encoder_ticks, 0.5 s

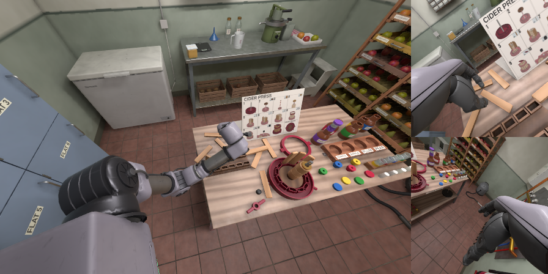R joints 32 93 125 89 -85 35, 423 -451 501, 0 0 -100, 100 0 0, 96, tips 15 -12 123, 26 105 124, 5 106 125, -16 106 122, -40 102 103. L joints 15 10 108 -25 -101 62, 490 418 177, 13 0 -99, -34 -94 -4, 14, tips 14 -26 125, 22 -66 126, 5 -44 74, -11 -40 66, -27 -38 59. Torso joints 785. Base. Head 65 54. Camera 190 66 789, 24 53 -81, 91 -42 0
2414,3102,3469,3064,1086,2447,96,15,-12,123,26,105,124,5,106,125,-16,106,122,-40,102,103,2221,2167,3279,1768,895,2751,14,14,-26,125,22,-66,126,5,-44,74,-11,-40,66,-27,-38,59,785,0,0,2048,2793,2664

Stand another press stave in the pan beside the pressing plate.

2413,3102,3469,3065,1087,2447,96,15,-12,123,26,105,124,5,106,125,-16,106,122,-40,102,103,2142,2098,3467,1666,806,2509,13,15,-26,125,22,-66,126,5,-43,74,-12,-41,65,-27,-38,59,785,0,0,2048,2793,2664
